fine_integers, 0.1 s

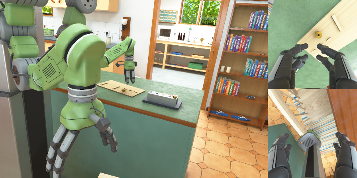R 328 -372 166, 2 0 -100, -62 -79 -1, 126, tips 18 -74 147, 18 74 147, -18 74 147, -18 -74 147. L 295 495 96, 8 10 -99, -35 93 7, 23, tips 19 20 146, 18 -19 147, -18 -20 147, -18 20 147. Base. Camera 472 -724 474, -11 94 -33, 99 14 8
32795,-37205,16619,-29651,10261,-342,12610,1842,-7382,14668,1842,7364,14674,-1842,7364,14674,-1842,-7364,14674,29535,49491,9632,-5408,29960,1335,2305,1879,1969,14641,1842,-1936,14683,-1842,-1976,14676,-1842,2000,14662,0,0,0

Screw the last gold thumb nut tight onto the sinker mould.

32819,-37199,16615,-29652,10266,-353,12610,1842,-7381,14668,1842,7362,14674,-1842,7362,14674,-1842,-7362,14674,26619,50793,8065,-9504,29700,349,2353,1881,2035,14714,1842,-1926,14688,-1842,-1965,14681,-1842,2010,14657,3,-4,0
